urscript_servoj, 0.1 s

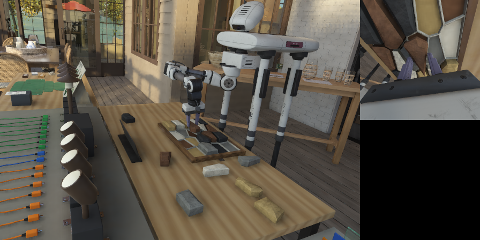R joints 29 98 -89 121 104 -95 3, 566 185 79, -12 -15 -98, 99 -3 -12, 39. Torso joints 584. Base. Camera 1189 1297 564, -41 -84 -35, -91 41 8
servoj([0.5089, 1.7056, -1.5532, 2.1131, 1.8201, -1.6623, 0.0539])
rq_move(165)
set_torso([0.584])
set_base([0.000, 0.000, 0.0000])

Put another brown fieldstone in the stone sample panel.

servoj([0.5053, 1.6811, -1.5864, 2.1201, 1.7819, -1.6464, 0.0518])
rq_move(192)
set_base([0.000, 0.000, 0.0001])
